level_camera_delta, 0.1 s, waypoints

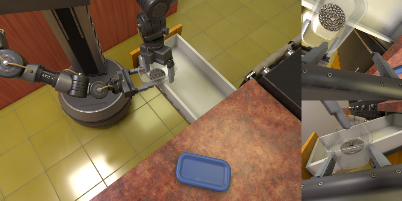R -20 768 486, 92 14 37, 37 0 -93, 77. L 27 681 448, 14 94 -31, 73 -31 -61, 110. Camera 1594, -1 90 44, 100 1 0

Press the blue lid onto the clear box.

R500500501500500501492 L505490449488473500500
